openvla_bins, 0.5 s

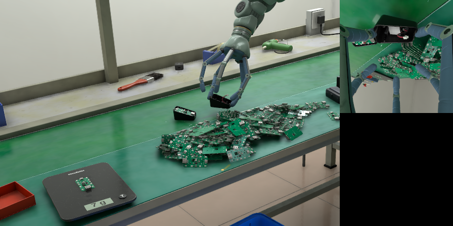R 152 -57 1471, -36 91 -19, 34 -6 -94, 95, tips 0 -66 191, 62 -20 192, 28 39 191, -28 38 191, -47 -15 191. Camera 549, -8 -93 -35

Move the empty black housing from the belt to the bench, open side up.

127 119 125 128 128 128 141 128 126 128 132 127 128 130 131 128 126 131 128 124 126 128
